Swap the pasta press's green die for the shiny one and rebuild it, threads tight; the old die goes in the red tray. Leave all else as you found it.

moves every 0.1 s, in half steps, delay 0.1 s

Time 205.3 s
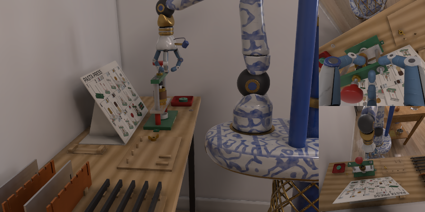C516 R506554563499600500408500461031t500476633i521512633m480512633e574474521

R584536528501484498500
R566544550501486498500
R544550571501486498500
R528554585501484498500
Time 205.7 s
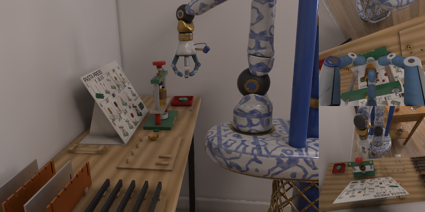C516 R524561568499600500413499450030t500477633i520512633m480511633e583474518

R517556592501484498500
R513556595501486498500
R512560594503486499500
R512564590503484499500
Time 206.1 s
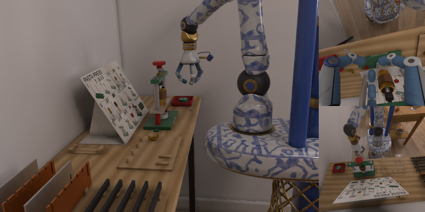C516 R529573586500600499419499441030t500477633i520512633m480511633e569474527

R509570586503484499500
R505574581502484501500
R503578576504486502500
R500578572504486502500
